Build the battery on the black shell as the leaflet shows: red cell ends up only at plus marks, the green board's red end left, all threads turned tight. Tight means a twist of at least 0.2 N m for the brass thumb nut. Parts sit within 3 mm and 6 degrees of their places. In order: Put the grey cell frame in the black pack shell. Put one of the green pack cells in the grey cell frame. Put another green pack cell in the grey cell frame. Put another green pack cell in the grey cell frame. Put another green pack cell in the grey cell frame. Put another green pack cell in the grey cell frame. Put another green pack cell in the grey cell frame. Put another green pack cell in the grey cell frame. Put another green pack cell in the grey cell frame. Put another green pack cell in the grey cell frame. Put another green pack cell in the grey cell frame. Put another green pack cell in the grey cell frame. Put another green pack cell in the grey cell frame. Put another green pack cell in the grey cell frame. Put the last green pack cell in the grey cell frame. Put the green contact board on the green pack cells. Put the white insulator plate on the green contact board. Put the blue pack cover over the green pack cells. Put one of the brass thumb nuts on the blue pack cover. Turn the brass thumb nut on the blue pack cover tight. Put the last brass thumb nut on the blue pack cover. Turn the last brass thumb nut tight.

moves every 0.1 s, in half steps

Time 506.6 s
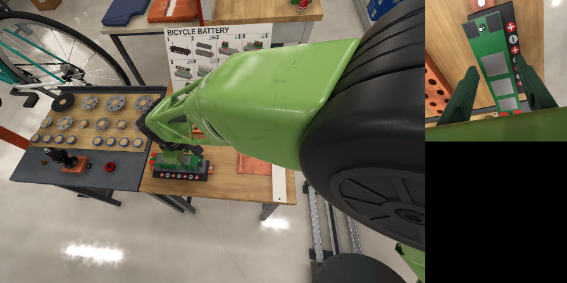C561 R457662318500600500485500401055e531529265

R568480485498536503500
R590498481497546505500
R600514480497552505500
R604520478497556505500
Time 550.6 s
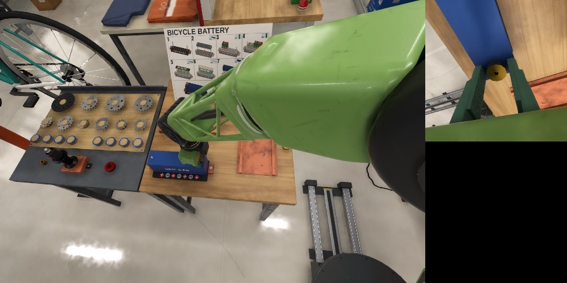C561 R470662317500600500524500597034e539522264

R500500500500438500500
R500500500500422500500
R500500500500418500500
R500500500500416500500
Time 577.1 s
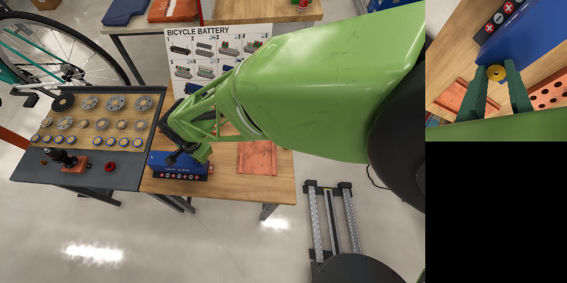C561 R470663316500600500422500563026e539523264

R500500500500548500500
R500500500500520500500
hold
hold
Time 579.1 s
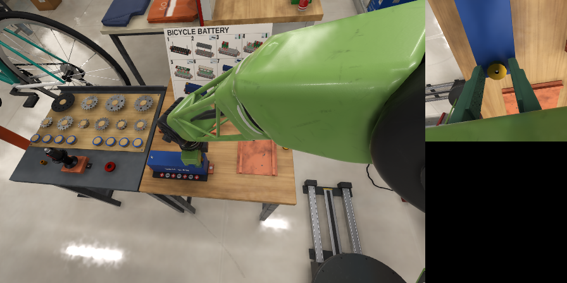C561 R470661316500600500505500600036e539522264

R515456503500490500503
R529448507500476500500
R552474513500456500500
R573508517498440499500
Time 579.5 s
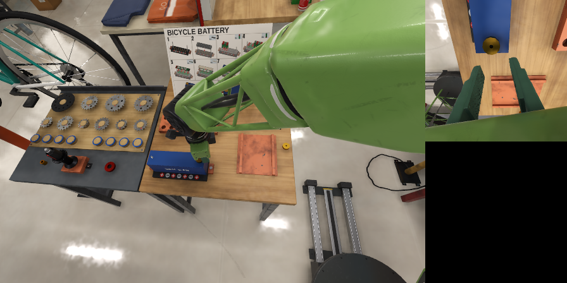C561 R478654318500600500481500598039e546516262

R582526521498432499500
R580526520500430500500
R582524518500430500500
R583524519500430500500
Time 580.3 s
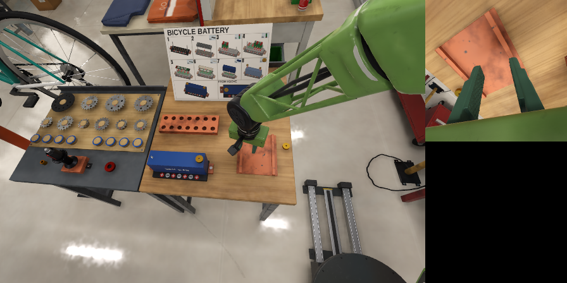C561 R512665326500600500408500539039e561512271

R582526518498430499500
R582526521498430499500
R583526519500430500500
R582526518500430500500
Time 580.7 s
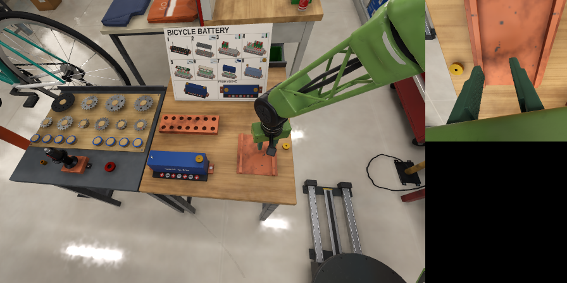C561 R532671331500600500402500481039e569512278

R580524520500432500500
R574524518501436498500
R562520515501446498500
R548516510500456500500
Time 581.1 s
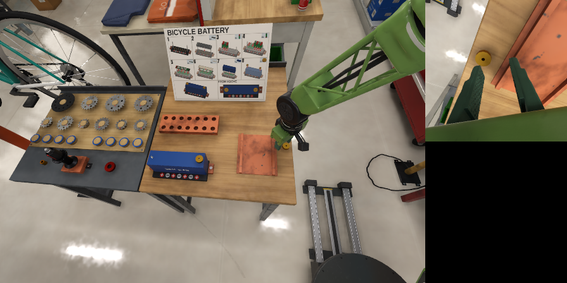C561 R545675334500600500417500444039e576513284

R533510508500470500500
R519506503500482500500
R509504501
hold
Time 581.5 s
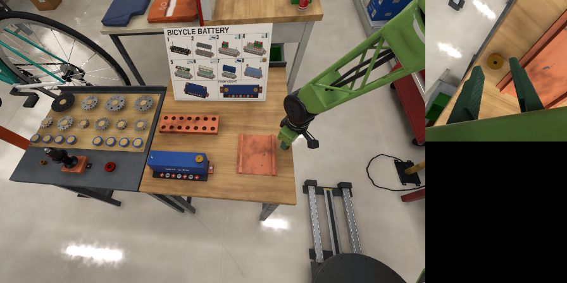C561 R550677335499600500427500431039e579513286

R502500501
hold
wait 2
R500510500
R500522500
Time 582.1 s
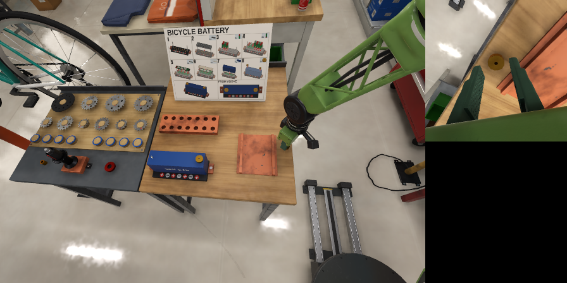C561 R551678335500600500427500432039e579514286

R500528500
R502526501
R501524503
R499520502500500500478
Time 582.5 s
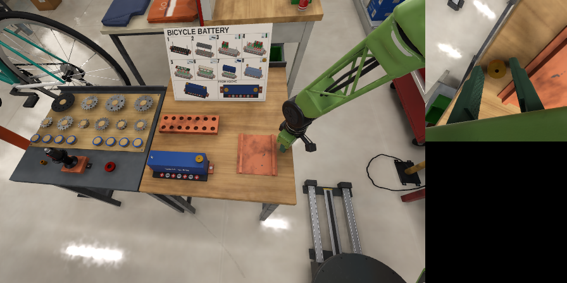C561 R551684336500600500427500432039e577517290

R498510499
hold
hold
hold
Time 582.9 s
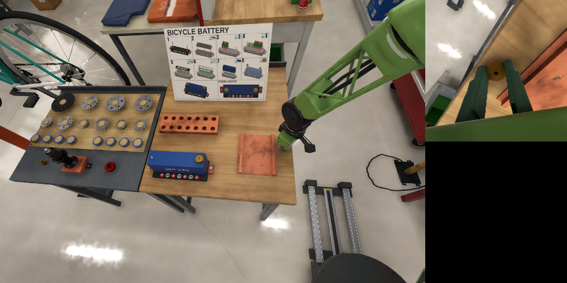C561 R550685335500600500427500432025e576518291

hold
R500498500
R500488500
R500470500
R500444500
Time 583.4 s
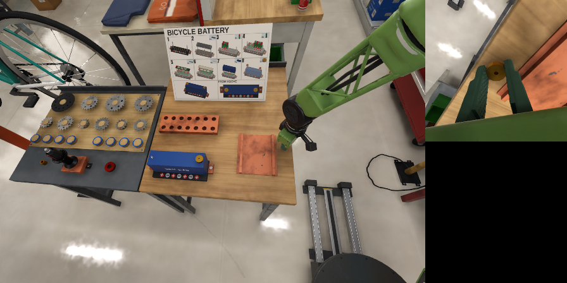C561 R550682335500600500427500432025e577516289

R497424501500496500500
R475418498500482500500
R448428495500464500500
R420454490499446497500
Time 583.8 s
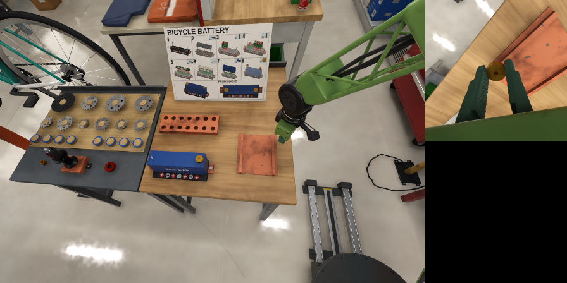C561 R545666335499600501437500422025e580508278

R405474487498434499500
R395486488500428500500
R397486489501428503500
R395488488499428502500
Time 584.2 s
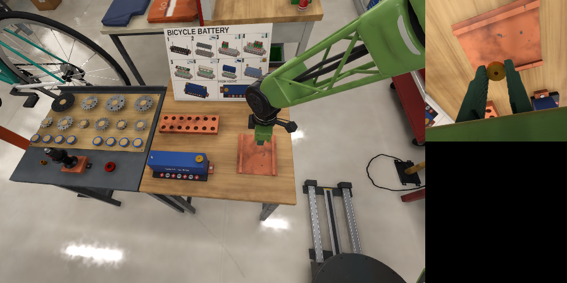C561 R521661332500600500491500400025e570509274

R397490489500428500500
R397488489500428500500
R397486489501430503500
R395488488499430502500
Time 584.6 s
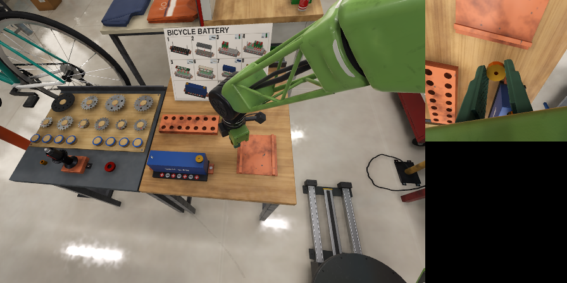C561 R498658330500600500543500410025e558514271

R395488488500428500500
R397486489502428501500
R397486489501428503500
R397486489499428502500
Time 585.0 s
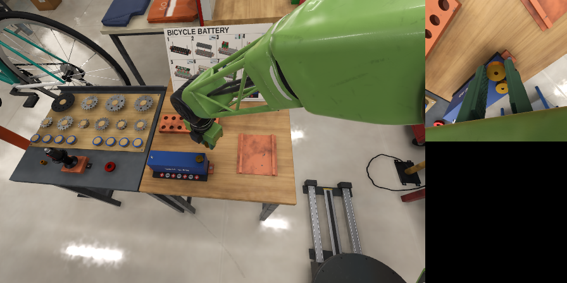C561 R476655327500600500584500445025e546519268

R397488489500428500500
R397488489500428500500
R395488488499428502500
R397488489499430502500
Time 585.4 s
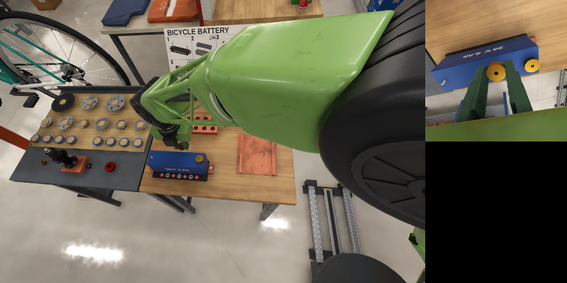C561 R456653325500600499599500489025e534528266

R398486487502430501500
R400486488502430501500
R404490489499434502500
R421498493499444502500
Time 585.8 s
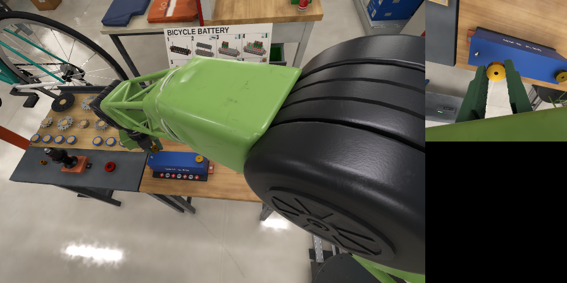C561 R432650322500600499589500545025e522538265

R440504493500456500500
R464510496500474500500
R484516499
R498510499
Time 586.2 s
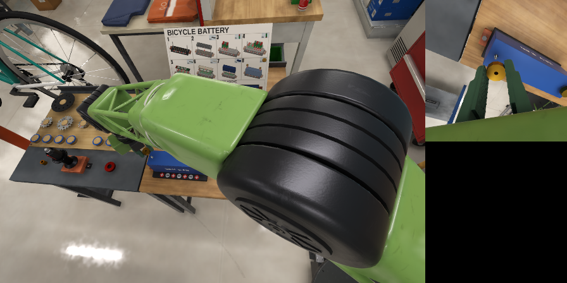C561 R426652322500600499581500559025e516544265

R500506500
R500502500
hold
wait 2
R500506500
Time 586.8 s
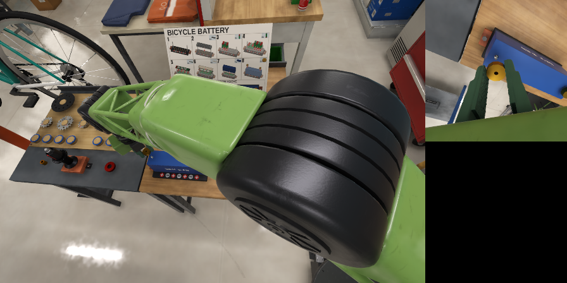C561 R426652322500600499581500558025e516545265

R500510500
R500512500
R500510500
R500510500
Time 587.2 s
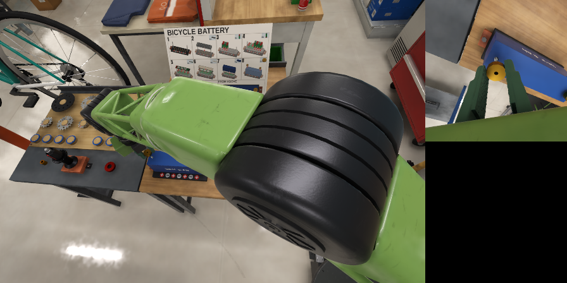C561 R426655322500600499581500558025e515545266

R500510500
R501510498
R500510500
R500512500
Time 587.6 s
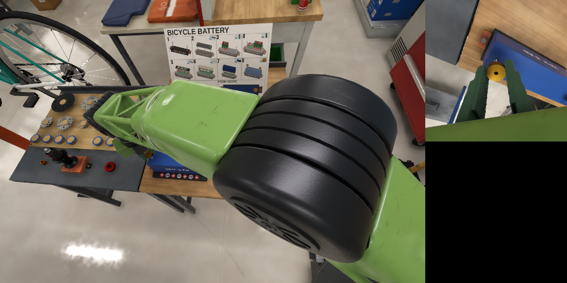C561 R426657321500600499581500558025e515546266

R500512500
R500510500
R500510500
R500512500
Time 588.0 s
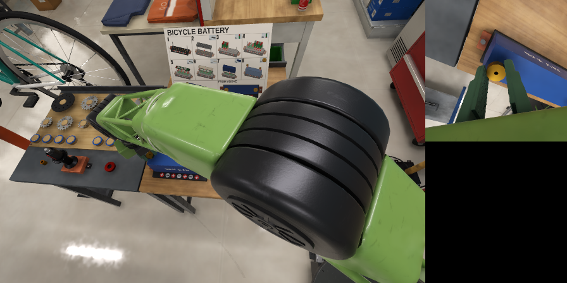C561 R426660321500600499581500558025e514547266

R500512500
R500512500
R500510500
hold
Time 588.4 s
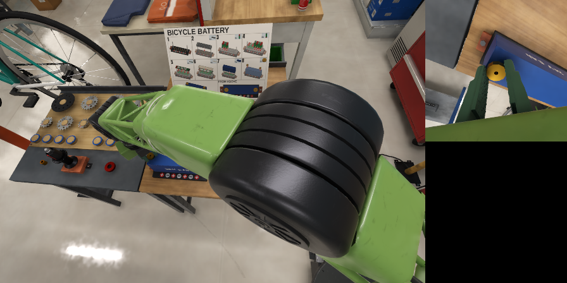C561 R426662322500600500581500558025e514548267

hold
R501504498500532500500
R501504498500566500500
R501504498500580500500
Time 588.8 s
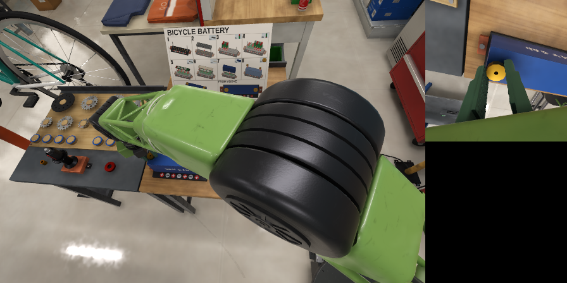C561 R426662322500600500595500531025e514548267

R500504500500582500500
R500504500500582500500
R500504500500582500500
R500504500500582500500
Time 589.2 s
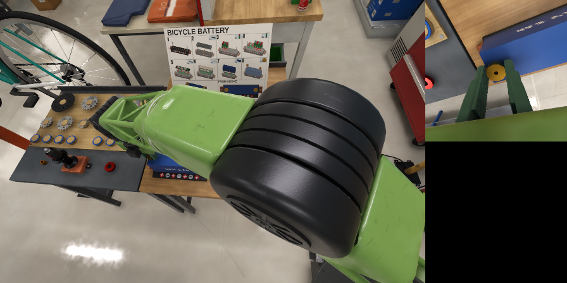C561 R426662322500600500596500472025e514548267

R500504500500582500500
R500504500500582500500
R500504500500582500500
R500504500500582500500
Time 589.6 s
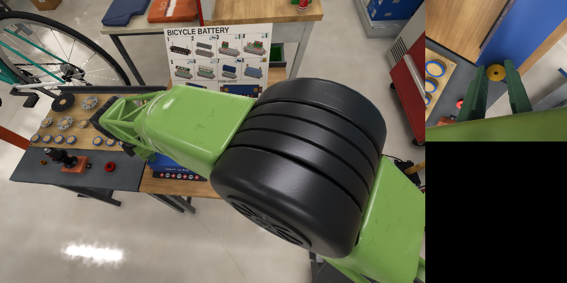C561 R426662322500600500568500427025e514548266

R500504500500582500500
R500504500500582500500
R500504500501582498500
R500504500501582498500
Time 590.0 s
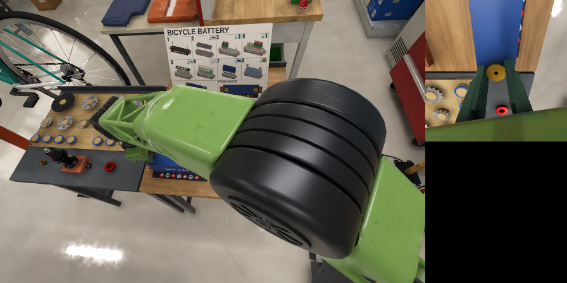C561 R426662321500600500507500400025e514548266

R498504499500582500500
R500504500500582500500
R500504500500582500500
R500504500500582500500
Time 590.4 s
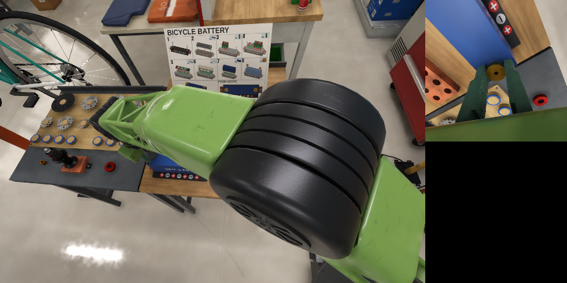C561 R426662321500600500456500410025e514548266

R500504500500582500500
R500504500500582500500
R500504500500582500500
R500504500501582498500
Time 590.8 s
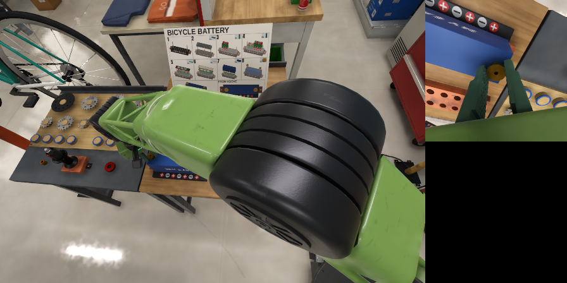C561 R426662321500600500413500451025e514548266

R500504500501582498500
R500504500500582500500
R500504500500582500500
R500504500500582500500
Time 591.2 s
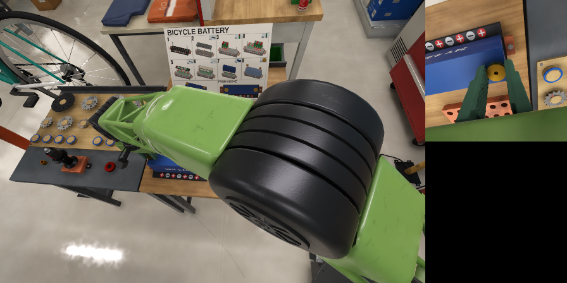C561 R426662321500600500400500509025e514548266

R500504500500582500500
R500504500500582500500
R502504501501582498500
R502504501501582498500
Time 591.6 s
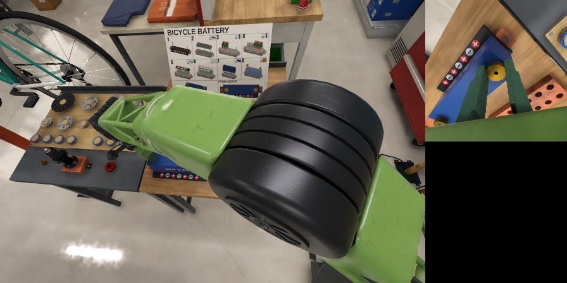C561 R426662321501600500429500570025e514548266

R500504500500580500500
R500504500500580500490
R500504500500582500500
R500504500500582500500
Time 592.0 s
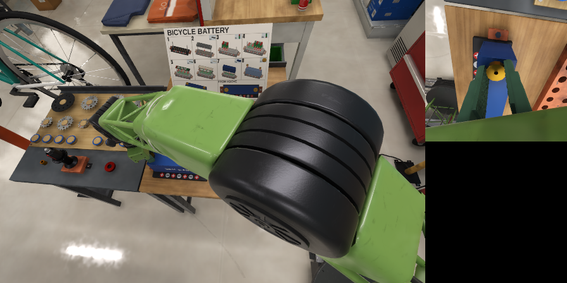C561 R426662321500600500481500598024e514548267

R500502500500582500500
R500502500500562500500
R500502500500528500500
hold
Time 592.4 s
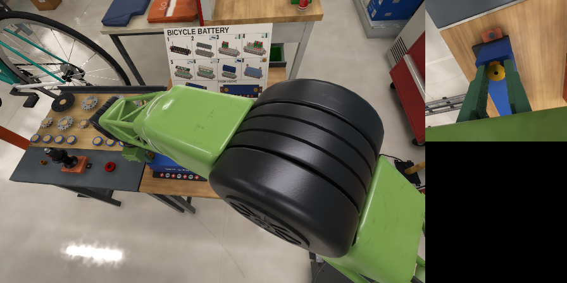C561 R426662321500600500515500599024e514548267

hold
R500504500500500500510
hold
hold
hold
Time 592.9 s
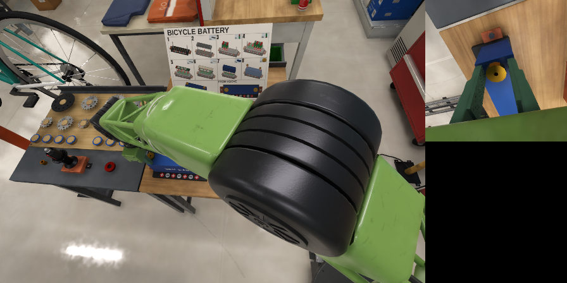C561 R426663321500600499515500599034e514548267

R500498500500492500500
R500500500500462500500
R500500500500432500500
R500500500500420500500
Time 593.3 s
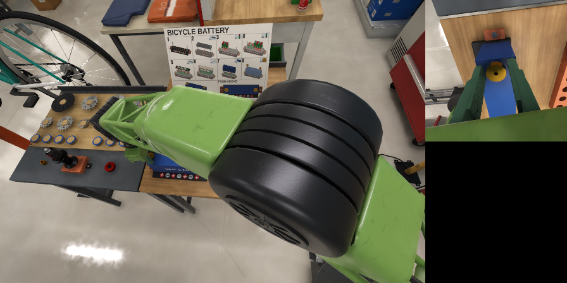C561 R426662321500600500496500600034e514548267

R500500500500418500500
R500500500500420500500
R500500500500420500500
R500500500500420500500
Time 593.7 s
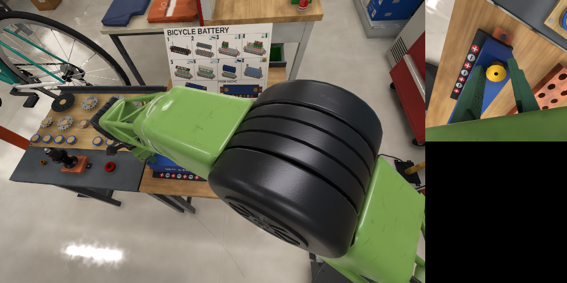C561 R426662321500600500434500575034e514548266

R500500500500420500500
R500500500500420500500
R500500500500420500500
R500500500500418500500
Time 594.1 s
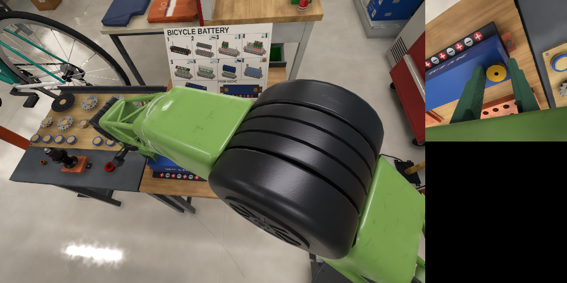C561 R426662321500600500405500532034e514548266

R500500500498418499500
R500500500498420499500
R500500500500420500500
R500500500500420500500
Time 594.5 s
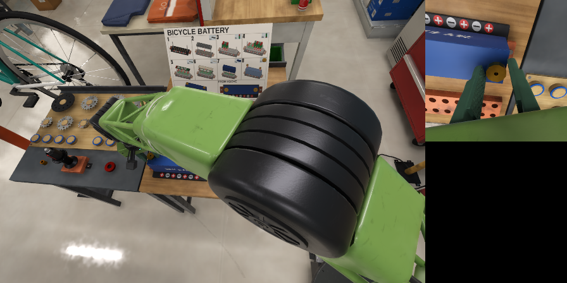C561 R426662321500600500406500465034e514548266

R500500500500420500500
R500502500500420500500
R500498500500420500500
R500498500500420500500
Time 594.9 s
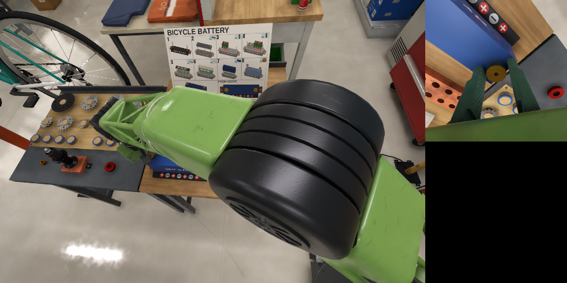C561 R426662321500600500443500418034e514548266

R500500500500420500500
R500500500498420499500
R500500500498420499500
R500502500499420502500
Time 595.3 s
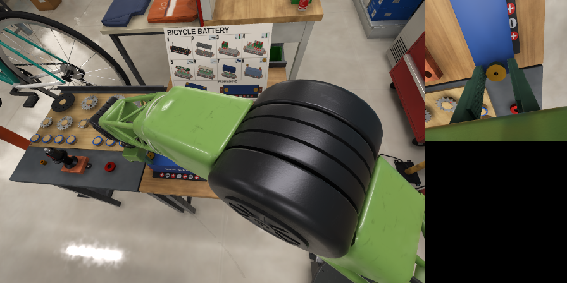C561 R426662321500600500492500400034e514548266

R500500500499420502500
R500500500500418500500
R500500500500418500500
R500500500500420500500
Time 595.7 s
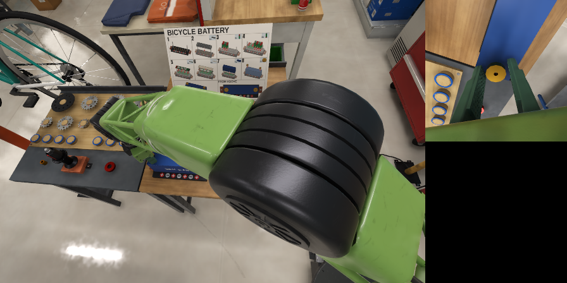C561 R426662321500600500557500418034e514548267

R500500500500420500500
R498500499500420500500
R500500500500420500500
R500500500500420500500
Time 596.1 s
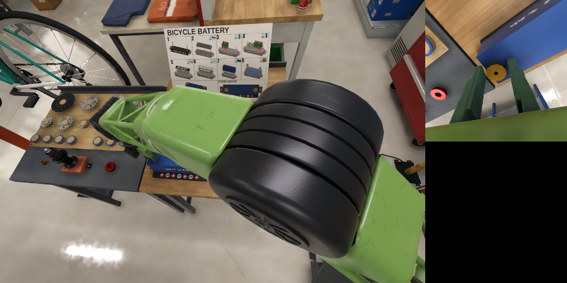C561 R426662321500600500593500464034e514548267

R500500500500420500500
R500500500500420500500
R500502500500420500500
R500500500500420500500
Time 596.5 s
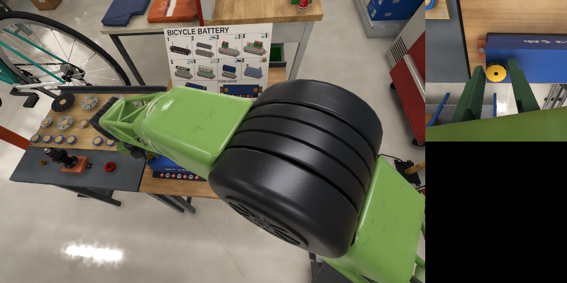C561 R426662321500600500599500516034e514548266

R500500500500422500500
R500500500500446500500
hold
R500500500500496500500
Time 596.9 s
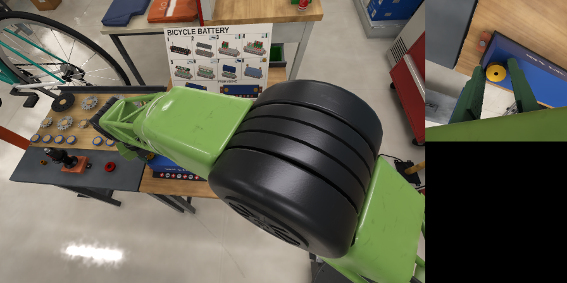C561 R426662321500600500581500559034e514548266

R500500500500500500481
hold
hold
hold
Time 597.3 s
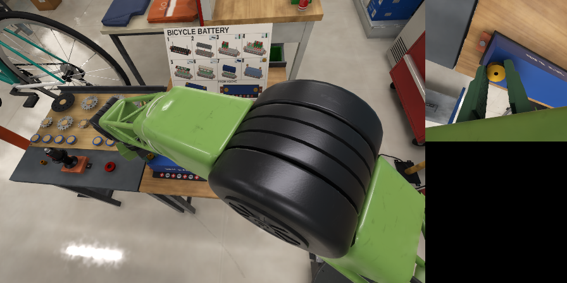C561 R426662321500600500581500559024e514548266

hold
hold
R500500500500534500500
R500500500500568500500
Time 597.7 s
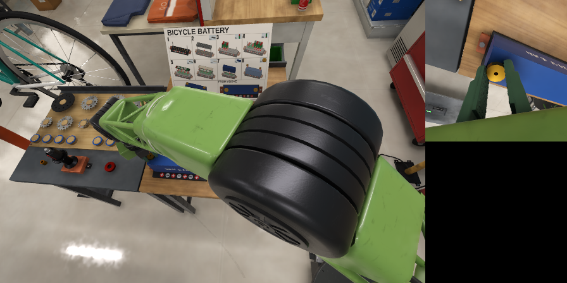C561 R426662321500600500590500544024e514548266

R500500500500580500500
R500500500500580500500
R500500500500580500500
R500500500500580500500
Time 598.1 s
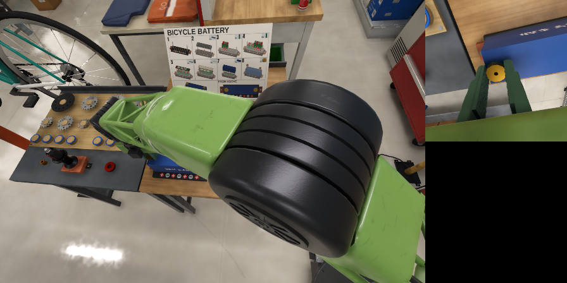C561 R426662321500600500599500486024e514548267

R500500500500580500500
R500500500500580500500
R500500500500580500500
R500500500500580500500
